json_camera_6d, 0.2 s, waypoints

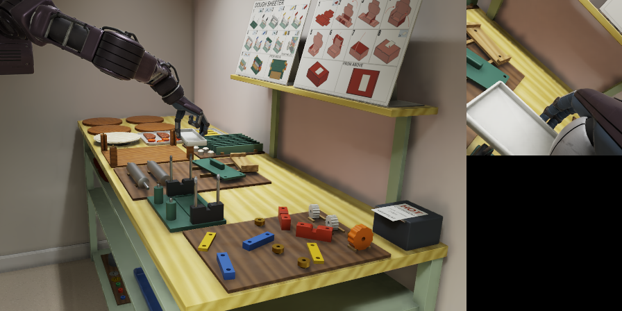R -125 -62 1293, -3 97 26, 94 -6 34, 53, tips 14 7 105, 20 72 106, 5 72 105, -9 36 47, -18 35 43. Base. Camera 486, 3 -96 -26
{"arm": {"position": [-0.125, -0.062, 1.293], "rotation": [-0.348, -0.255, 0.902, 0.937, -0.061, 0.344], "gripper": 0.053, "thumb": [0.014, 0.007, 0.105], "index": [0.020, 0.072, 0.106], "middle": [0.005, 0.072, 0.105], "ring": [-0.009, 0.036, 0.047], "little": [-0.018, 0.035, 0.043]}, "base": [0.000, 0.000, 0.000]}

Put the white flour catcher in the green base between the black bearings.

{"arm": {"position": [-0.112, -0.018, 1.224], "rotation": [-0.387, -0.253, 0.887, 0.921, -0.072, 0.382], "gripper": 0.039, "thumb": [0.015, 0.024, 0.103], "index": [0.020, 0.065, 0.105], "middle": [0.005, 0.063, 0.104], "ring": [-0.008, 0.034, 0.048], "little": [-0.018, 0.035, 0.043]}, "base": [0.000, -0.001, 0.000]}
